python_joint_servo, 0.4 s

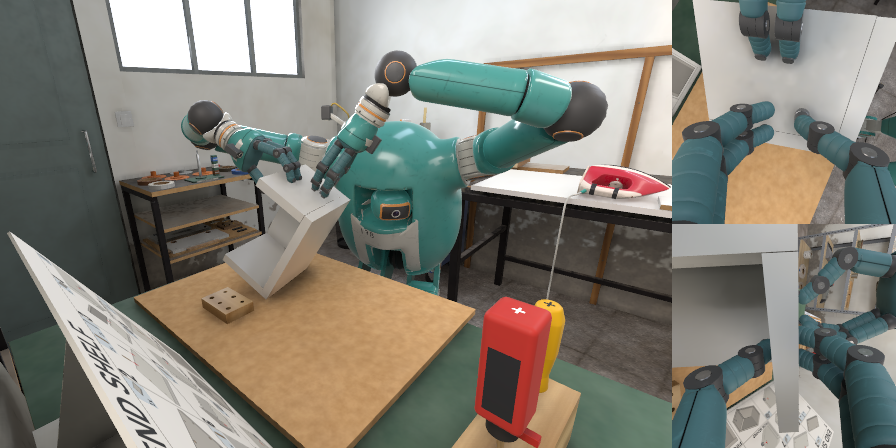R joints 110 90 -65 112 147 -53 -48, 469 -103 247, 6 85 -53, 3 53 85, 11, tips 0 -14 145, 12 15 146, -12 14 146. L joints 129 61 -68 107 -66 67 -99, 458 -29 241, 12 -54 -83, -99 -6 -10, 17, tips 0 18 145, 12 -16 147, -12 -16 147. Torso joints 391. Base. Camera 1069 255 391, -87 -37 -32, -39 92 -3
right.servo_j([1.913, 1.573, -1.130, 1.949, 2.558, -0.923, -0.837])
right.gripper.move(0.011)
right.move_thumb(0.000, -0.014, 0.145)
right.move_index(0.012, 0.015, 0.146)
right.move_middle(-0.012, 0.014, 0.146)
left.servo_j([2.255, 1.064, -1.191, 1.876, -1.156, 1.173, -1.725])
left.gripper.move(0.017)
left.move_thumb(0.000, 0.018, 0.145)
left.move_index(0.012, -0.016, 0.147)
left.move_middle(-0.012, -0.016, 0.147)
torso.move(0.391)
base.move(0.000, 0.000, 0.000)

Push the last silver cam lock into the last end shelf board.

right.servo_j([1.913, 1.574, -1.129, 1.947, 2.560, -0.925, -0.839])
right.gripper.move(0.000)
right.move_thumb(0.000, 0.015, 0.129)
right.move_index(0.012, -0.008, 0.135)
right.move_middle(-0.012, -0.010, 0.135)
left.servo_j([2.246, 1.048, -1.201, 1.880, -1.175, 1.157, -1.713])
